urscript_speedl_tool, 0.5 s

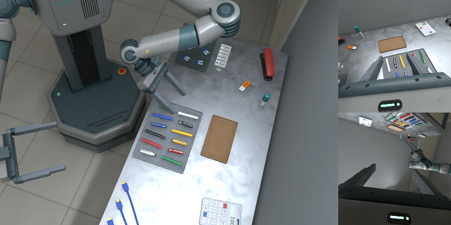R -278 958 378, 95 7 30, -30 -6 95, 128. L 94 1102 621, 67 65 -37, -44 -6 -90, 81. Camera 1263, 5 89 46, 100 -6 0

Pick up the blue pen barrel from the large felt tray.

speedl(in_tool([0.001, 0.001, -0.002, 0.00, 0.00, 0.00]), a=5) # right
rq_move(0) # right
speedl(in_tool([-0.147, 0.009, -0.004, 0.28, -0.22, -0.14]), a=5) # left
rq_move(102) # left
